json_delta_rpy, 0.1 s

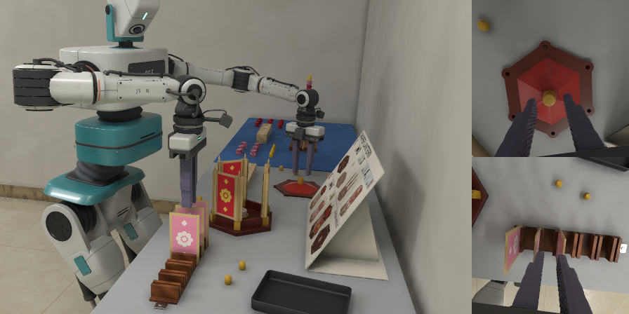R 428 -292 164, 0 0 -100, 15 -99 0, 20. L 563 331 73, 0 0 -100, 96 -27 0, 40. Base. Camera 869 -1168 559, -33 90 -28, 93 36 3

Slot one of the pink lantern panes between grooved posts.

{"right": {"position": {"x": -0.8, "y": -3.0, "z": 0.2}, "rotation": {"roll": 0.0, "pitch": 0.1, "yaw": 0.4}}}
